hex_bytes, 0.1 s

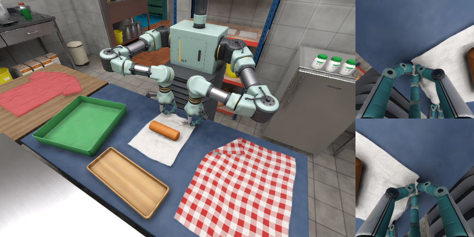R -59 630 702, 0 100 0, 50 0 86, 10, tips 0 -4 146, 9 8 146, -20 11 145. L 86 629 614, 0 100 0, -51 0 -86, 5, tips 0 7 147, 10 -7 147, -11 -7 147. Base. Camera 647, 1 70 72, 100 -1 0

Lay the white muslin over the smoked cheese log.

7FC7D87A0800800800FDF8008008008008008008008008007FD8277A3800800800FFF8008008007F18097FD80D80D801800800800
